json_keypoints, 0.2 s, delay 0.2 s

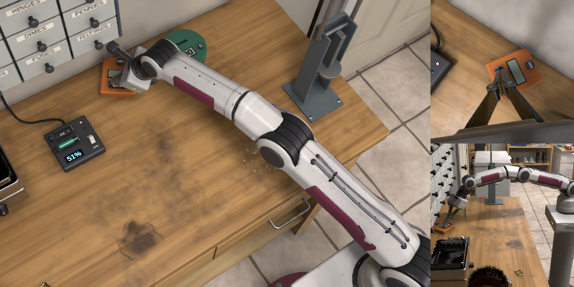R 835 281 57, 51 20 -84, 65 -73 22, 0. Camera 73 590 1319, 33 -30 -89, -56 -83 8
{"arm": {"points": [774.4, 257.4, 157.2, 828.7, 288.7, 54.4, 841.7, 274.1, 58.8]}}

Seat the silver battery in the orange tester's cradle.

{"arm": {"points": [773.4, 257.8, 178.5, 827.4, 289.2, 75.6, 840.5, 274.5, 80.0]}}
